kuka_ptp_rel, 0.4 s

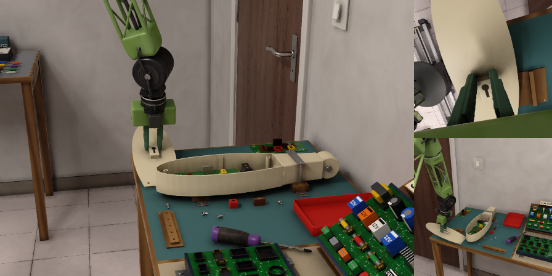R joints -10 38 122 33 23 68, 710 161 841, -1 21 -98, 100 1 -1, 23. Torso joints 594. Base. Camera 583 -1248 1414, 18 92 -36, 98 -19 0

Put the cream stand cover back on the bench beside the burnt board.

PTP_REL {A1 -0.23, A2 -0.16, A3 0.02, A4 1.77, A5 0.14, A6 -1.48}
GRIP(0.0)
